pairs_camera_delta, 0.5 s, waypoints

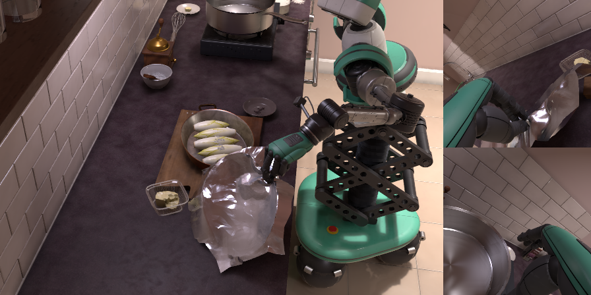R 158 -656 2280, -36 66 66, -88 -48 0, 96, tips 15 -12 123, 21 106 124, 4 106 125, -13 107 122, -28 104 102. L 117 73 1549, -31 83 46, 82 -1 58, 0, tips 15 -37 125, 24 -48 125, 6 -48 125, -10 -43 56, -22 -41 51. Camera 1176, 3 -79 -62

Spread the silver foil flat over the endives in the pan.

R: position x=+0 y=+0 z=+1 rotation rx=+0.2 ry=+0.3 rz=-0.4 | L: position x=-15 y=-105 z=-4 rotation rx=-5.2 ry=-6.5 rz=+5.9 thumb thumb_x=+2 thumb_y=-17 thumb_z=-6 index index_x=-3 index_y=+7 index_z=-3 middle middle_x=-1 middle_y=+7 middle_z=-4 ring ring_x=-1 ring_y=+1 ring_z=+0 little little_x=+1 little_y=+1 little_z=+0
